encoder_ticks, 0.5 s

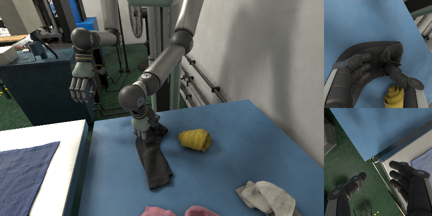R joints 1 2 -14 110 -9 -88 15, 525 -126 981, 37 6 -93, 92 14 37, 50, tips 0 -35 145, 23 32 146, 0 33 147, -23 33 146. L joints 26 -4 -7 58 -7 -106 -7, 523 162 875, -35 7 -93, -87 36 35, 31, tips 0 25 145, 23 -23 147, 0 -23 146, -23 -23 147. Torso joints 936. Base. Camera 959 381 1378, -73 -28 -62, -34 94 -2
2055,2072,1886,3302,1948,1041,2214,50,0,-35,145,23,32,146,0,33,147,-23,33,146,2349,1999,1973,2713,1970,842,1970,31,0,25,145,23,-23,147,0,-23,146,-23,-23,147,936,0,0,2048

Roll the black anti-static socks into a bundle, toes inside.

2055,2072,1886,3303,1948,1041,2214,50,0,-35,145,23,33,146,0,33,146,-23,33,146,2316,2003,1967,2777,1968,880,1975,31,0,26,145,23,-23,147,0,-24,147,-23,-22,147,936,0,0,2048
